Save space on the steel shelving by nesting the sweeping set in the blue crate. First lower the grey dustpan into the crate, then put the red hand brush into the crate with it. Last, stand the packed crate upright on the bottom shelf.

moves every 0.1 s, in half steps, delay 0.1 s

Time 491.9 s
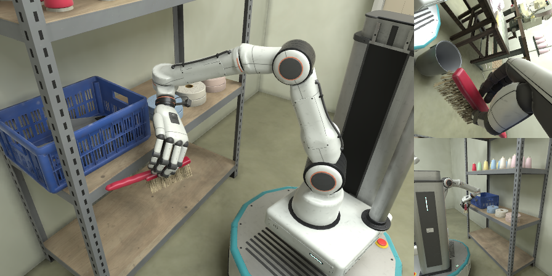C534 R464664453462586466558493419030t523541676i530592678m506592678r482587673l461590655e557583460

R474402525489498503500
R470406523487502504500
R465408525485506503500
R460412526484510505500t501529490m501489495
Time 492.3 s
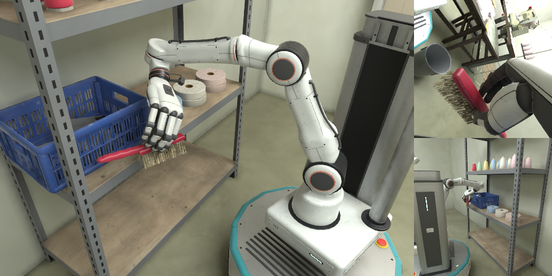C534 R458643458461582459559488420030t523541676i530592678m506592678r482587673l461590655e552586464

R455416526481514506500
R451418526479516505500
R444422530478520504500
R440430534478524504500
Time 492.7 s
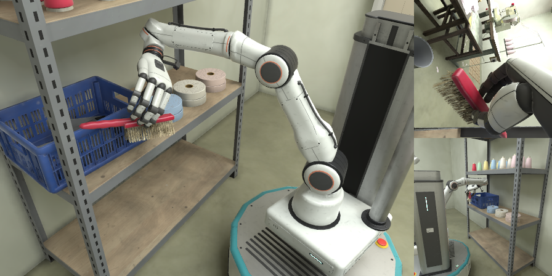C534 R448625464455576453550478417030t522541676i530592678m506592678r482587673l461590655e545592471

R435438539478528504500
R431444543479532502500
R428452549481534502500
R427458550484536501500
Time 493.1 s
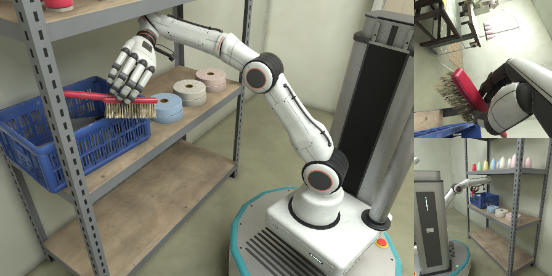C534 R433613473445569452532464412030t522541676i530592678m506592678r482587673l461590655e538601479

R425466554486538502500
R424474556489538503500
R424488560498536508500
R429504556510532512500
